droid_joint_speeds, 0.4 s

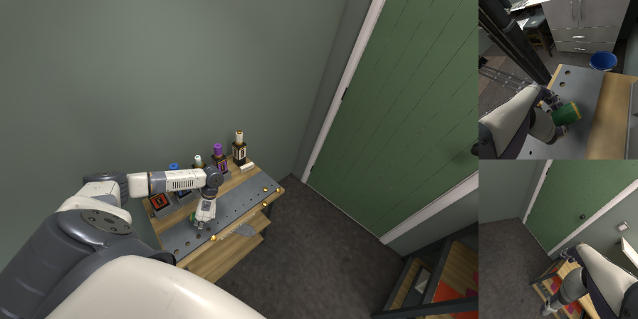R joints -1 142 -33 122 -32 7 163, 428 -456 392, 0 0 -100, 100 0 0, 96, tips 15 -12 123, 21 106 124, 4 106 125, -13 107 122, -28 104 102. L joints 25 58 -54 96 73 -95 -115, 336 380 64, 5 31 -95, 87 45 20, 33, tips 15 -22 124, 24 -70 125, 6 -70 126, -10 -40 62, -21 -40 56. Torso joints 849. Base. Head 32 44. Camera 120 44 764, 61 38 -69, 53 -85 0

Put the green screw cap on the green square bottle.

[-0.01, -0.01, 0.01, -0.01, 0.00, 0.00, 0.00, 0.00, 0.000, 0.000, 0.000, 0.000, 0.000, 0.000, 0.000, 0.000, 0.000, 0.000, 0.000, 0.000, 0.000, 0.000, 0.000, -0.37, 0.76, 0.50, 0.63, 0.23, 1.05, 0.63, 0.82, 0.000, 0.000, 0.000, 0.000, 0.000, 0.000, 0.000, 0.000, 0.000, 0.000, -0.002, -0.011, -0.002, -0.002, -0.009, 0.000, 0.000, 0.000, 0.000, 0.00, 0.00]
